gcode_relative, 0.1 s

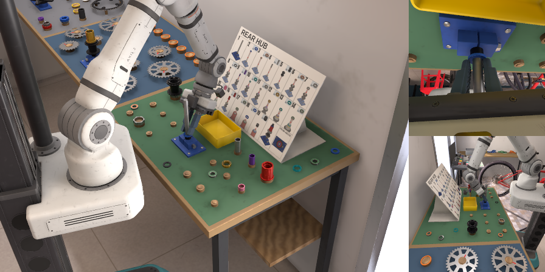R 357 185 64, -48 -30 -82, 54 -84 0, 18. Camera 106 -1068 1023, 19 77 -61, 97 -26 -3

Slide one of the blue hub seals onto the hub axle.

G91 G1 X0.0 Y-0.1 Z6.8 A0.0 B0.0 C0.0 S17.9
